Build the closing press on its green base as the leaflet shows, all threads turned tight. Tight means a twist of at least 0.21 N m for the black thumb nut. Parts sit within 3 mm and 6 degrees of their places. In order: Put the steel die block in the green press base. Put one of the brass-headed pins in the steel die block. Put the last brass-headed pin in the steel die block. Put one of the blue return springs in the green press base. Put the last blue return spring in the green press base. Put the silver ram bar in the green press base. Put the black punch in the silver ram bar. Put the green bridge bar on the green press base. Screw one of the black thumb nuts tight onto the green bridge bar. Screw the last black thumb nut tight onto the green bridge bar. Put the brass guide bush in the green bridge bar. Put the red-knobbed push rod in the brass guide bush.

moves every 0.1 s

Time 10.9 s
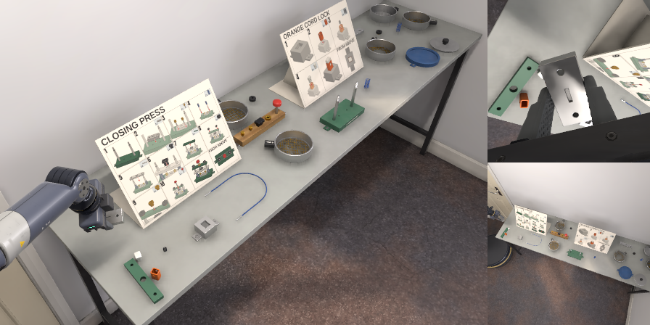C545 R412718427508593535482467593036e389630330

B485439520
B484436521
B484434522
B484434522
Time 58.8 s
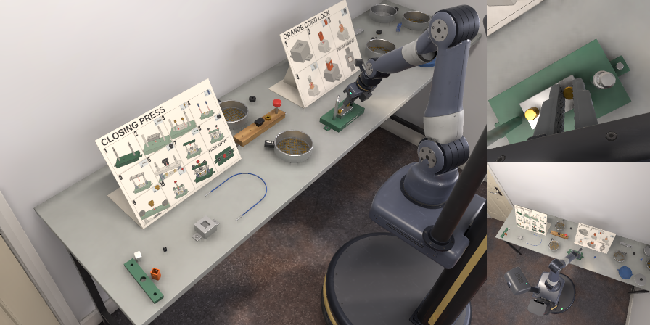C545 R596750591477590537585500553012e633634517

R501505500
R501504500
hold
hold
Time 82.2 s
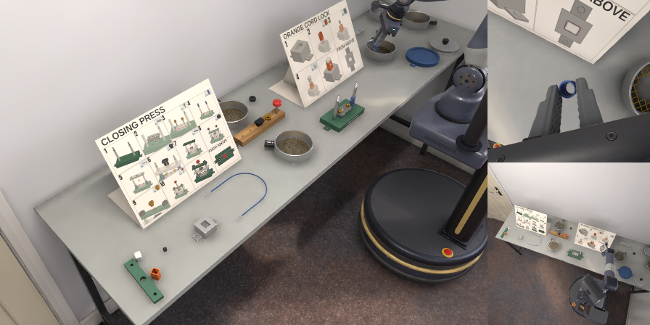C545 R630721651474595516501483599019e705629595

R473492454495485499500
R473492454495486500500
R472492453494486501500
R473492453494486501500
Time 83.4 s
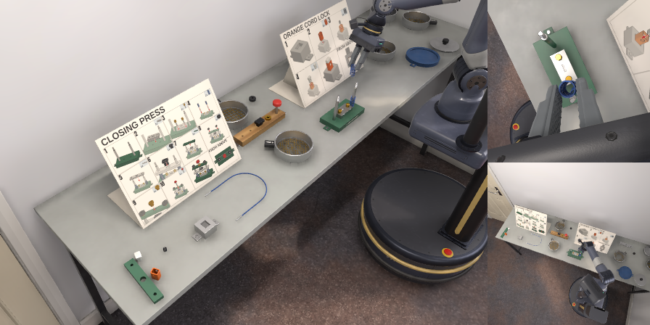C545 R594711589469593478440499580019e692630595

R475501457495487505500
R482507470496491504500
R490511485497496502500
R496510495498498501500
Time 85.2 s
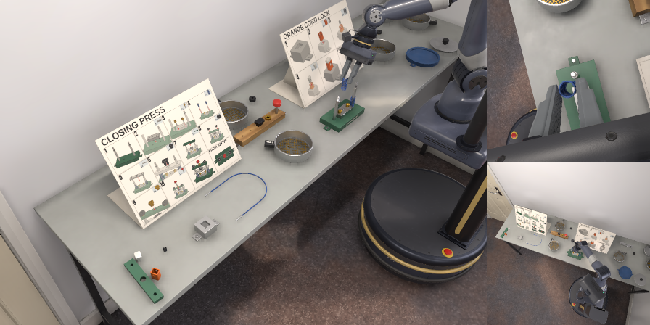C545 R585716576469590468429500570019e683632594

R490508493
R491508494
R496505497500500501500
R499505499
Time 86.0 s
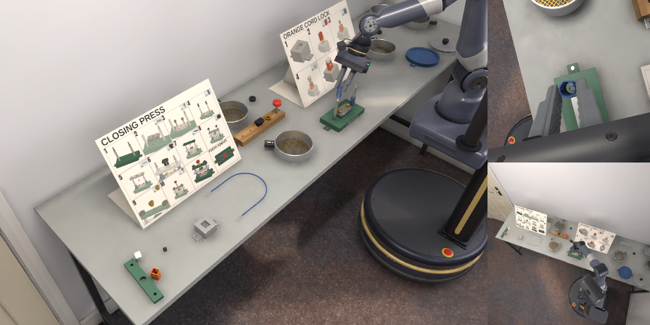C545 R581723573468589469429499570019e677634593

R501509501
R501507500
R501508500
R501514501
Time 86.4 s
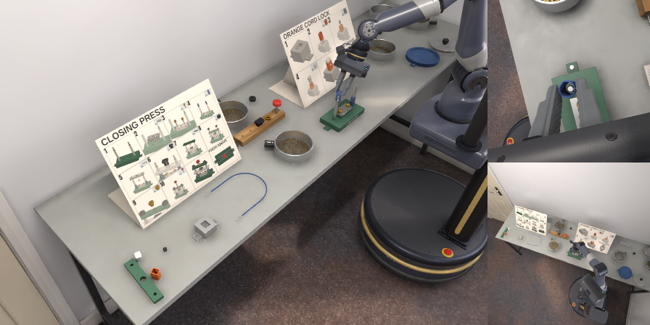C545 R581727573468589469429499570019e675634593

R501522501
R501526500
R501527500
R501528500
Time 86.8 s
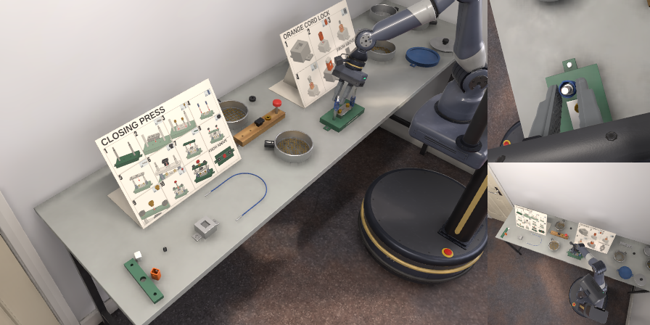C545 R581738573468589469429499570019e670636593

R501528500
R501521500
R501513500
R501506500
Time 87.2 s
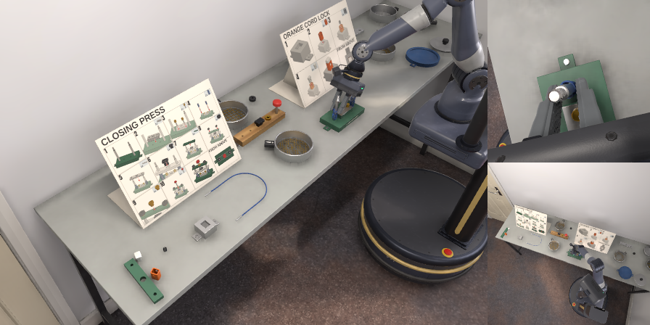C545 R581748573468589469429499570019e664639593

hold
hold
R501499500500500500510
R501499500500500500508
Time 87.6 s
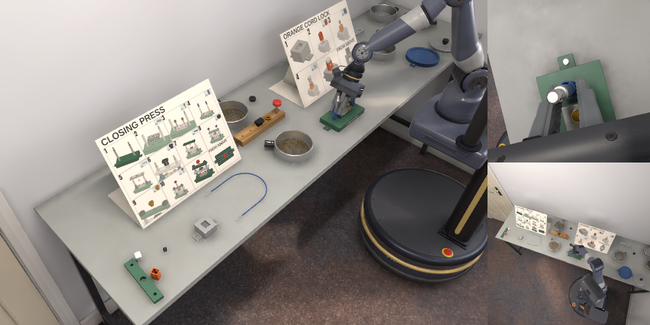C545 R581748573468589469429499570023e664639593

hold
hold
R501493501
R501483501
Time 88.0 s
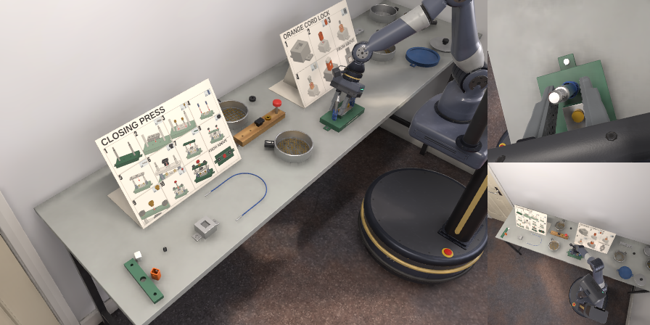C545 R581747573468589469429499570027e664639593

R504471504502498501533
R509463510504494502500
R513463517507490503500
R516472522509487504500
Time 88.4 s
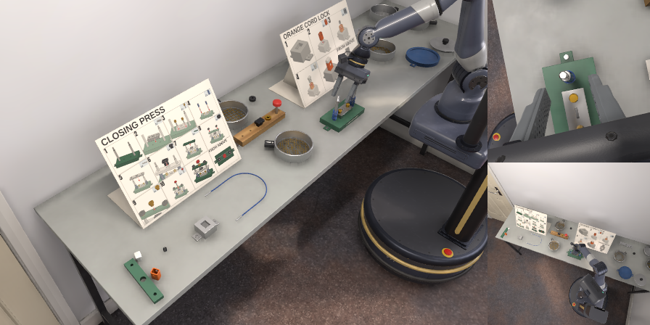C545 R585733577468590472423493564050e675634594

R519479523511485504500
R519483524511485504500
R519485524511485504500
R519485524511485503500
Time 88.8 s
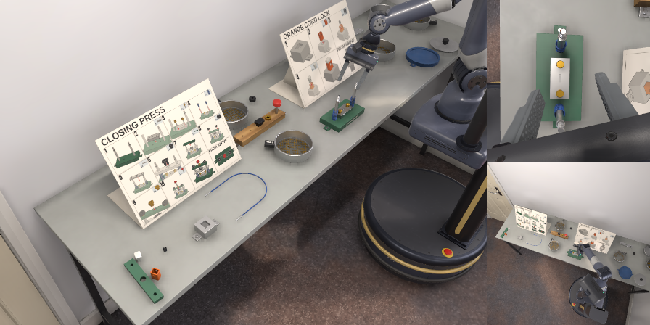C545 R592725588468592479412479543060e686631595

R519485524511485503500
R519485524511485503500
R519485525511485502500
R519485525511485502500
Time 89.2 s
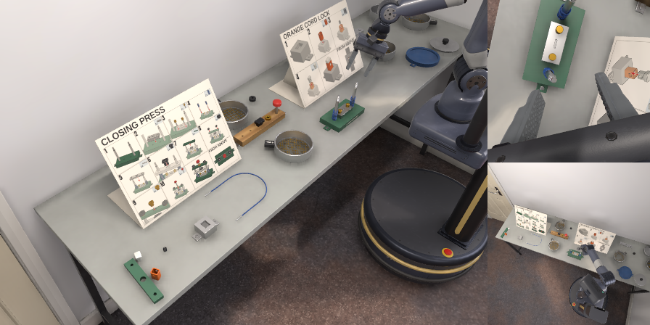C545 R601719598467594488406470517060e697629595

R518485524511485502500
R519484524511485501500
R519484524511484500500
R518485524511484500500
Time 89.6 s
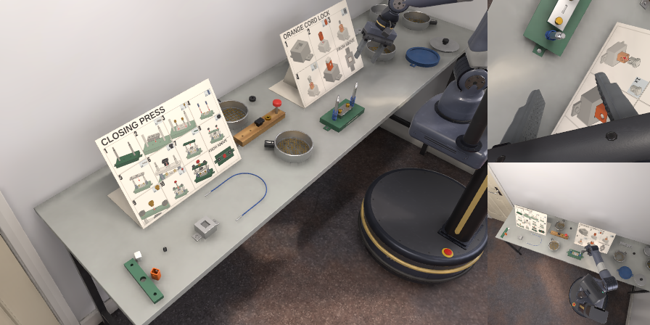C545 R609712608467594495406467489060e706629594

R518485524512485500500
R519485524512485500500
R519485525511485500500
R517487526510485499500
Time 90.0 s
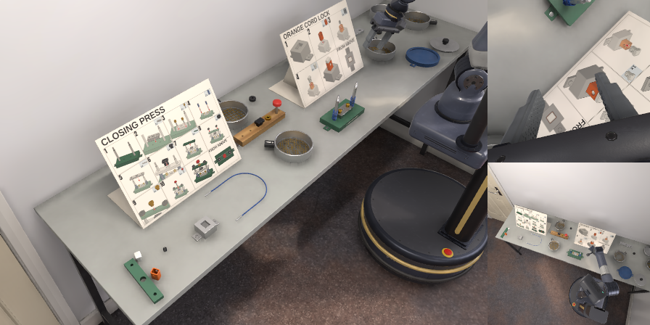C545 R617705619467594504412471463060e715629591

R516489527510485498500
R515492528511485497500
R513494529510485496500
R512496531510484495500
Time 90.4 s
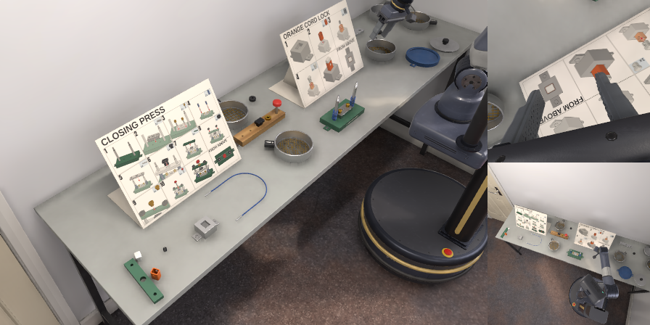C545 R624701631469594511423482439060e717629589

R511500532509484494500
R509503533508484494500
R508505535508484493500
R506508536508485492500
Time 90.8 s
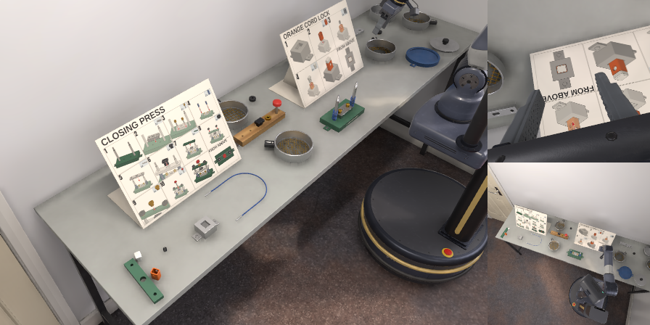C545 R628702645474595516439497421060e712629590

R505511537507485492500
R504513538506484491500
R502515539505484490500
R501517540505485490500
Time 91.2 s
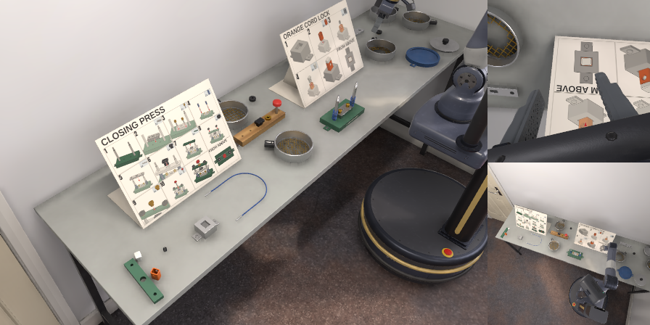C545 R629708662483597519460511409060e702629598

R500518540504485490500
R500519540504484490500
R501519541503484490500
R501518540503485490500
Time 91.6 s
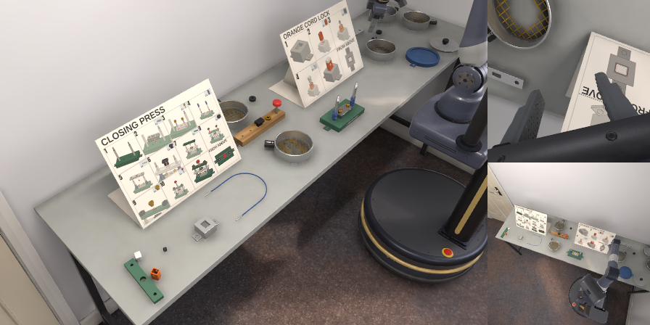C545 R630717680493597521486520403060e690632610

R500518539503485490500
R500518539502485489500
R500518540501485489500
R500518540501485490500
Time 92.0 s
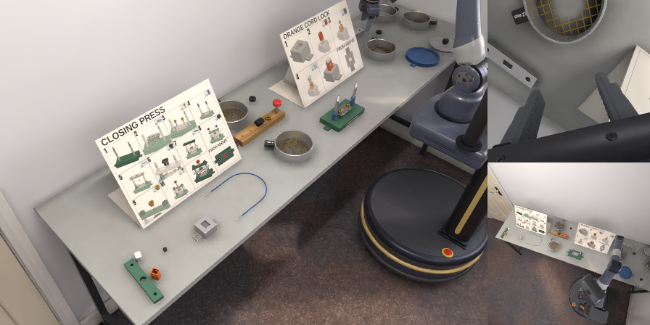C545 R630725698504597523512522403060e680638624

R501518540501485490500
R501518540501485489500
R500518540500485489500
R500517539500485489500
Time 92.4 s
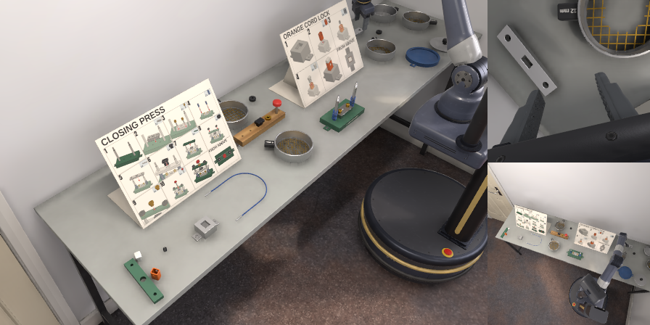C545 R630733715514596525537518409060e671649638

R501517540499485489500
R500518540499485489500
R500521539499485490500
R500525537498486490500
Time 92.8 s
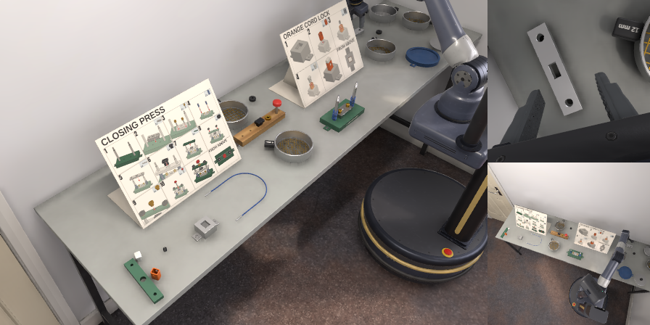C545 R630742733524593527560508420060e664664651

R501525529498489492500
R500523517499494495500
R500516507501497498500
R500509501
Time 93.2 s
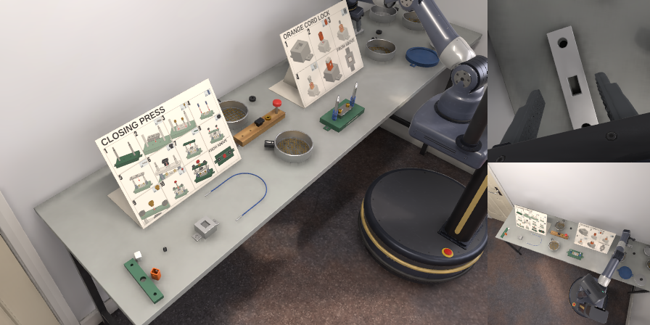C545 R630752742529591528568500427060e661676659

R501503499
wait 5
R500499499
hold
hold
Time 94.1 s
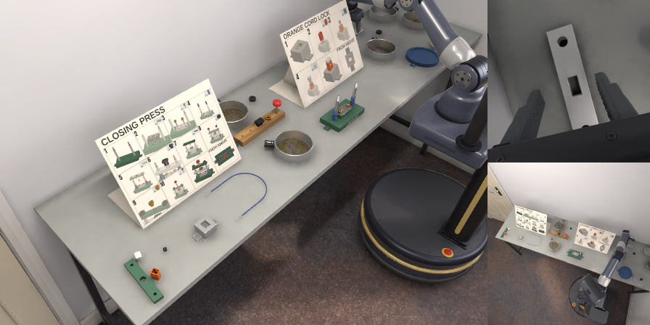C545 R630753742529591529569501427060e660676658

hold
R501507497
R502514494
R502516495
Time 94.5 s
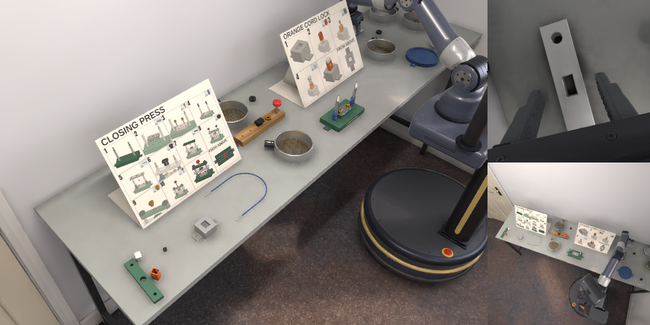C545 R630757740529591529569501427060e660676658

R500513498
R500510499
R501504500
hold
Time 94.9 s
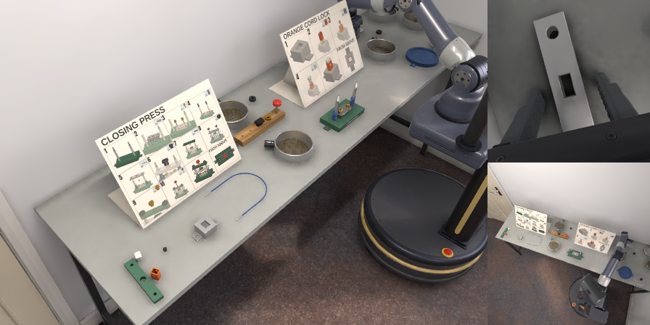C545 R630761740529591529569501427060e660677659

hold
hold
R500499499500500500460
R500499499500500500460
R500499500500500500460
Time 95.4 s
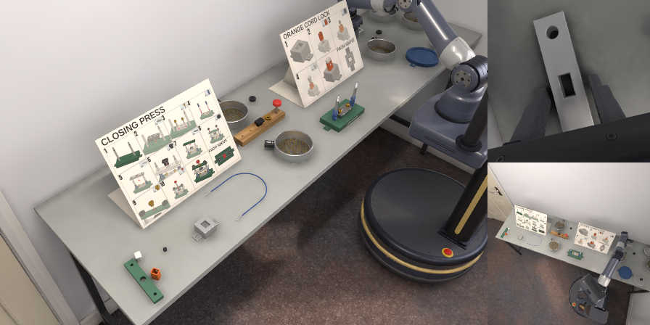C545 R630761740529591528569501427041e660677659

R501499500500500500460
R501500499500500500463
R501500499
R502494499
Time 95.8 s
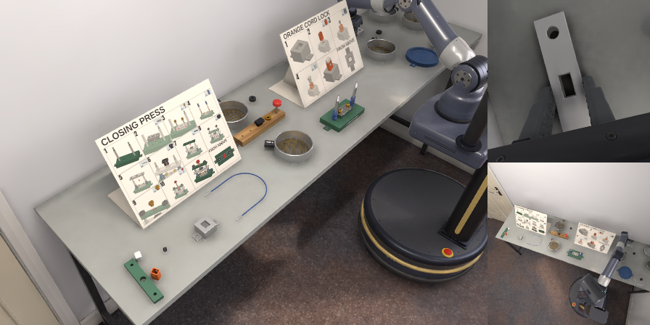C545 R630761740529591528569501427033e660677659

R503484498
R509473492
R519466483
R529463479
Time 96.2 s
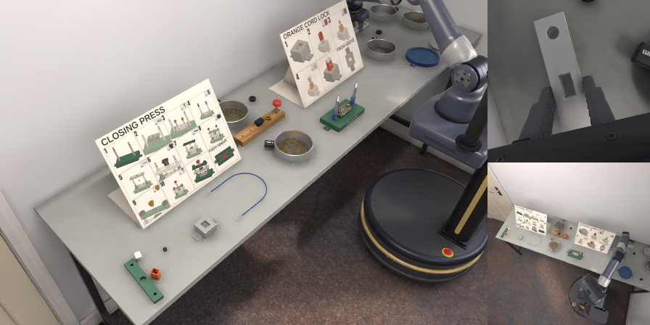C545 R636749735529591529569501427033e664668655

R536464481
R541465485
R542465489
R543465492
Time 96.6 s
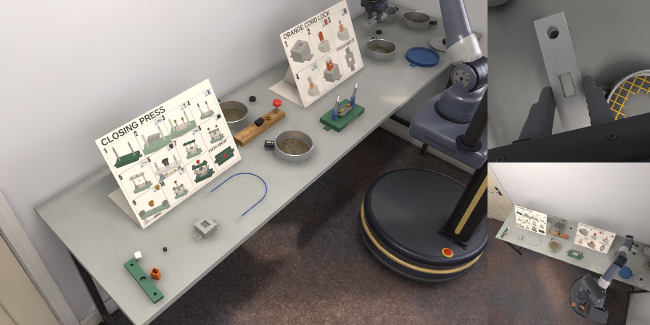C545 R653734729529591529569501427033e675652645

R543466493
R542467493
R542467493
R537471494
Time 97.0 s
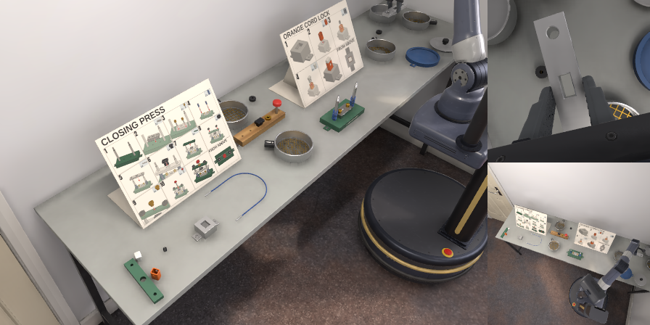C545 R671720727529591529569501427033e687642637

R528478495
R517486497
R507494499
R502498500
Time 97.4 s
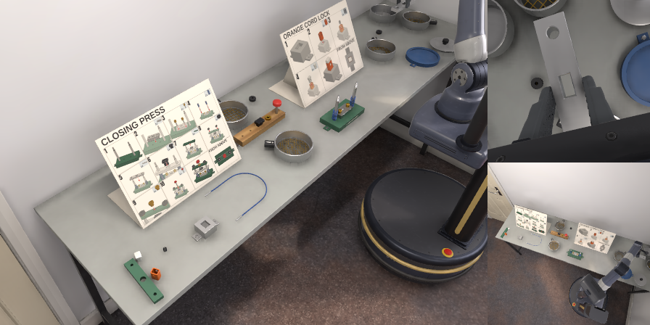C545 R677715726529591529569501427033e691639633

hold
R500499499500499500500
hold
R501499499500500500500
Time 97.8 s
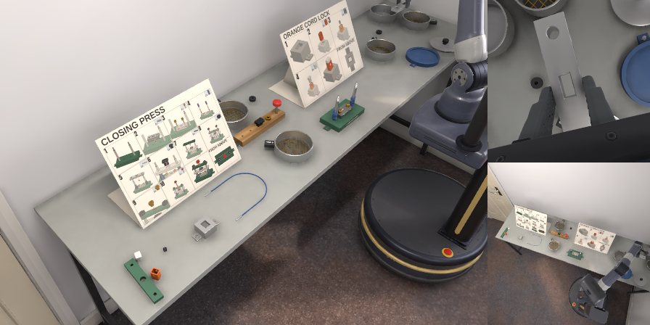C545 R677715726529591529569501428033e691639633

B500501500
B500506500
B500512500
B500519500
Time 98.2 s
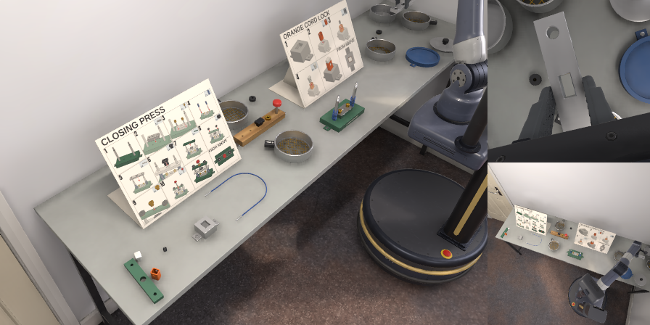C545 R675715723529591528569501428033e689639631

B499525500
B499531500
B499536500
B500542499
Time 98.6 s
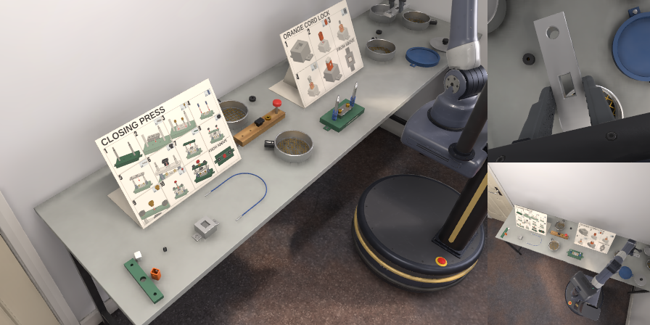C545 R665716713529591528569501428033e680639622

B499548499
B499552500
B499557500
B499561500
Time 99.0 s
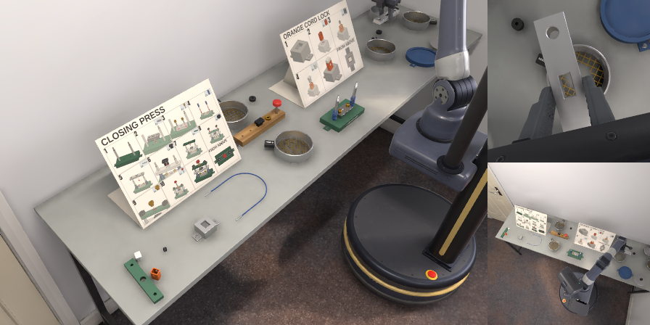C545 R649715696529591528569501427033e665639605

B499564500
B499566499
B499568499
B498572500
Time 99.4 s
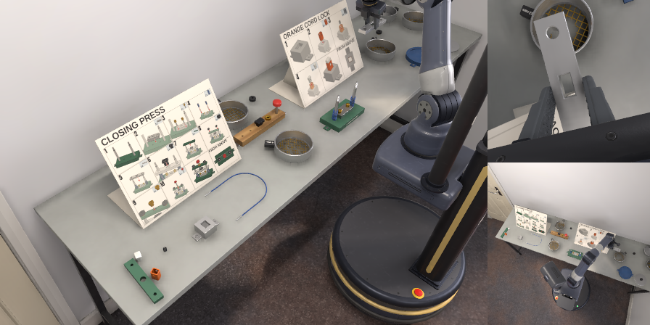C545 R629715675529591528569501427033e645639585

R499498499 B498572500
B499573499
B499572499
B499573500
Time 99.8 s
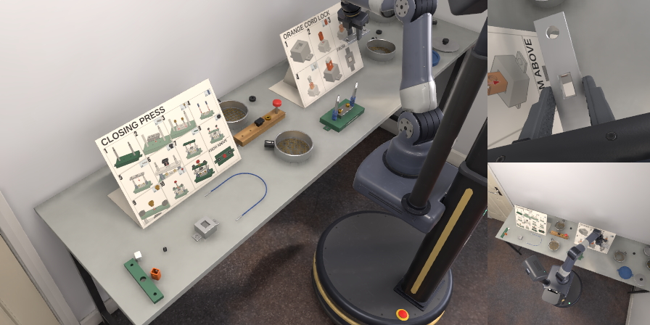C545 R607715652529591528569501427033e623639562

B498572500
B499569499
B499567499
B499565500
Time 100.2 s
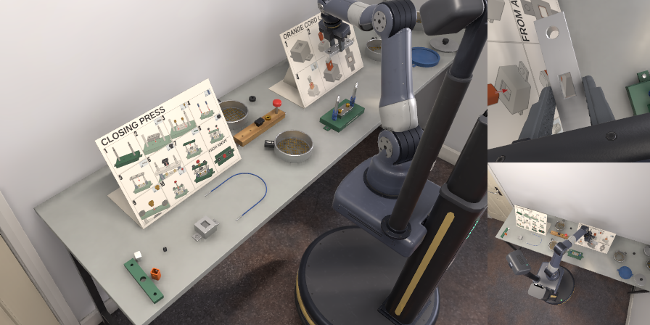C545 R586715630529591528569501427033e601639540

B499561500
B499557500
B499554500
B499549499
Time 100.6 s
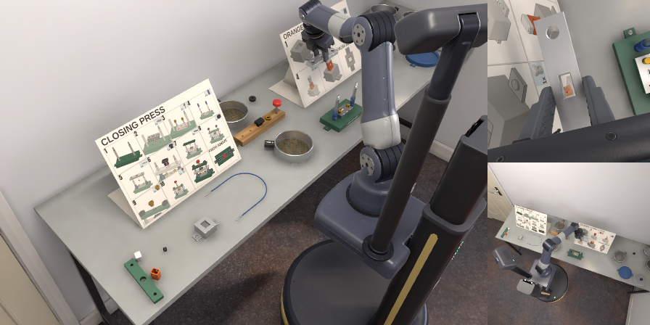C545 R569715612529591528569501427033e584639522

B499544499
B499538500
B499533500
B500527500
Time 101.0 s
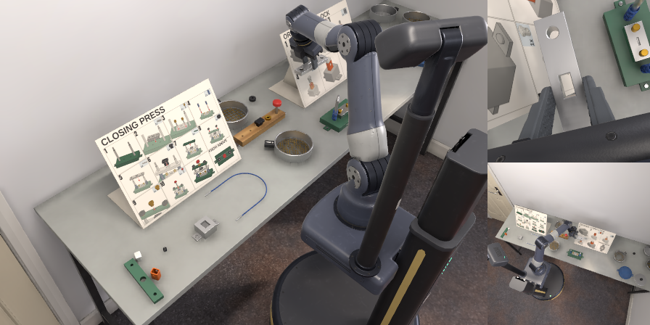C545 R558715601529591528568501427033e572639509

B500520500
B500514500
B499508500
hold
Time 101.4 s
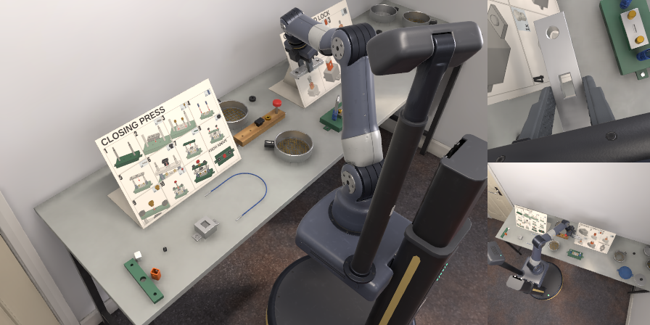C545 R554715597529591528568501427033e567639504

hold
hold
hold
R509499497
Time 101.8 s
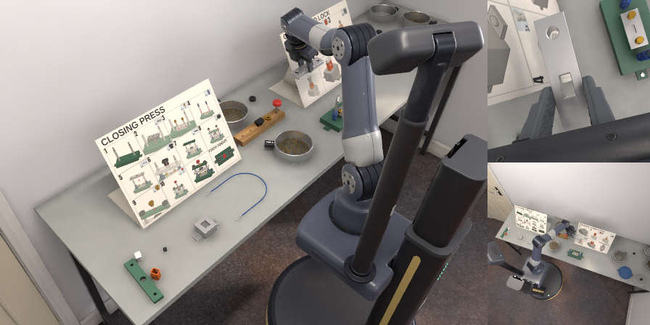C545 R554715597529591528568501427033e567639504

R519499496
R530499494500499500500
R537499492
R543500491500499500500
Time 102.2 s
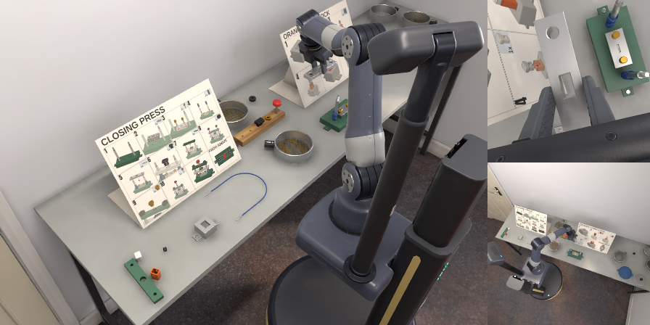C545 R568715594529591529569501428033e572636500

R544501491500498500500
R542505491
R538510491
R525513494500499499500
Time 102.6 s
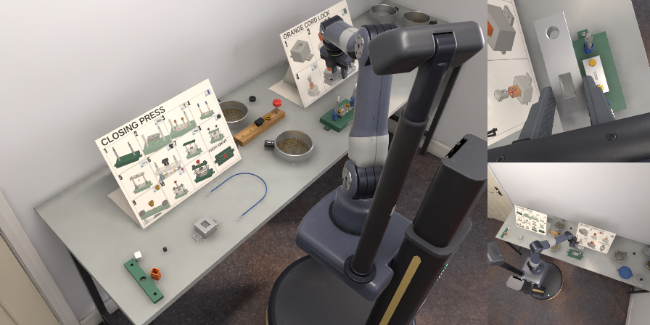C545 R586719591528591529571501429033e578634496

R512513497
R503509499500500500500
R501505499
R500501499
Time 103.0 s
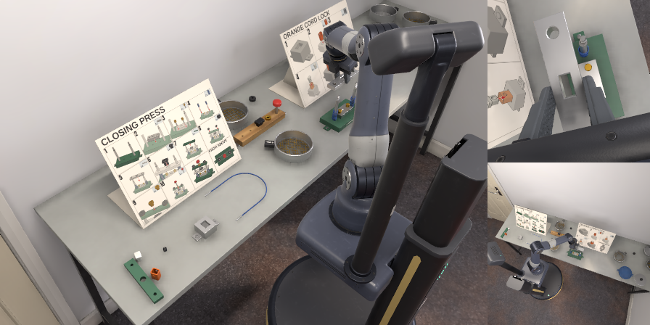C545 R587723590528591529571501429033e579634496

hold
hold
hold
R504502493
R509505487
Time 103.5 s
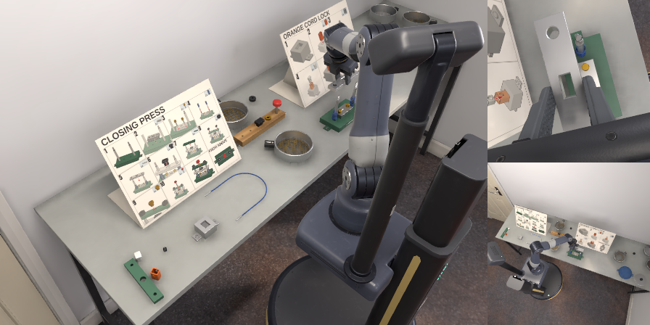C545 R588724589528591529571501430033e579634496

R510505485
R509505486
R506505491
R502505496
